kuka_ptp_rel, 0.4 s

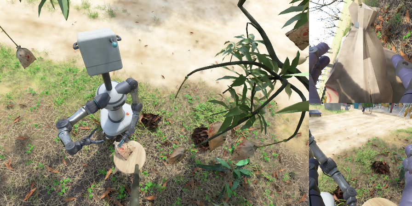R joints 150 76 57 82 1 -81 19, 288 -250 957, 12 99 -7, 98 -11 16, 83, tips 0 -50 96, 8 49 97, -8 49 97. L joints 31 -2 115 54 -41 -24 -97, 329 -169 494, 25 -96 -13, -34 4 -94, 63, tips 0 38 96, 8 -37 97, -8 -37 97. Torso joints 19. Camera 617 -223 2084, -25 33 -91, 61 79 12

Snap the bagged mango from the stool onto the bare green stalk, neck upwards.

L: PTP_REL {A1 0.34, A2 -1.96, A3 0.71, A4 -2.96, A5 0.26, A6 -0.93, A7 -1.21}
L: GRIP(58.6)
L: SET_thumb({thumb_x 0.0, thumb_y -4.9, thumb_z 0.3})
L: SET_index({index_x 0.0, index_y 3.9, index_z 0.3})
L: SET_middle({middle_x 0.0, middle_y 3.9, middle_z 0.3})
